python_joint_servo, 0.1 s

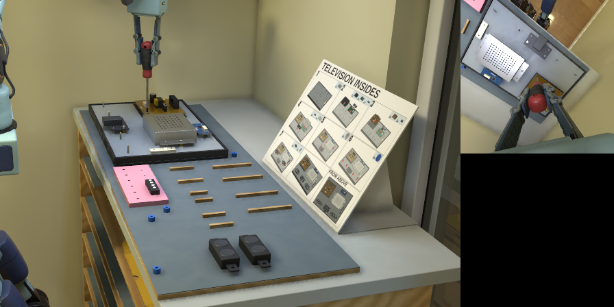R joints -77 49 -71 82 47 81 134, 470 326 210, 0 1 -100, -78 62 0, 30. Torso joints 397. Base. Camera 57 -1533 644, 32 88 -35, 95 -32 4
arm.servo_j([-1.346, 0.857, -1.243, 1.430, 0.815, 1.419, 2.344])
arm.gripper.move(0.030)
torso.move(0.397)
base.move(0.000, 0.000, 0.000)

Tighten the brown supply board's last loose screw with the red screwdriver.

arm.servo_j([-1.334, 0.841, -1.225, 1.420, 0.799, 1.425, 2.271])
arm.gripper.move(0.016)
